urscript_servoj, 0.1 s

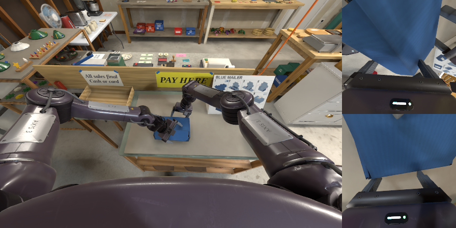R joints 73 2 -115 31 -56 26 131, 589 -58 75, -7 26 -96, 6 97 25, 100. L joints 79 28 -119 99 -25 -8 24, 434 -29 118, 12 -52 -84, 76 -49 42, 110. Torso joints 875. Base. Head 0 55. Camera 128 1 774, 57 0 -82, 0 -100 0
servoj([1.2741, 0.0315, -2.0019, 0.5473, -0.9736, 0.4466, 2.2818]) # right
rq_move(24) # right
servoj([1.3709, 0.4962, -2.0743, 1.7224, -0.4319, -0.1459, 0.4175]) # left
rq_move(0) # left
set_torso([0.875])
set_base([0.000, 0.000, 0.0000])
set_head([-0.0003, 0.9614])

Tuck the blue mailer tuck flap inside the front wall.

servoj([1.2723, 0.0230, -2.0131, 0.5400, -0.9803, 0.4672, 2.2668]) # right
servoj([1.3860, 0.4419, -2.0215, 1.6823, -0.5755, -0.2109, 0.6112]) # left
rq_move(19) # left
set_base([0.000, 0.000, 0.0002])
